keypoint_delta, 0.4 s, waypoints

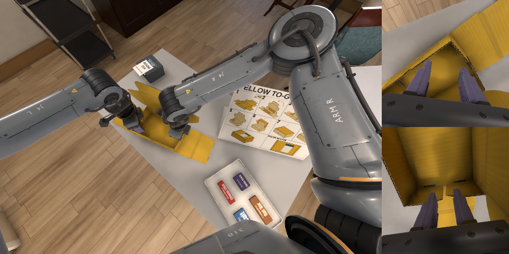R -48 627 209, -1 100 0, 39 0 92, 30. L -232 599 245, 3 100 2, -33 -1 94, 50. Base. Head -20 69. Camera 1508, 0 93 36, 100 0 0

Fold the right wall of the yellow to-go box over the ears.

R504507502499501495503501503 L487505530470500488531501529 B500500500
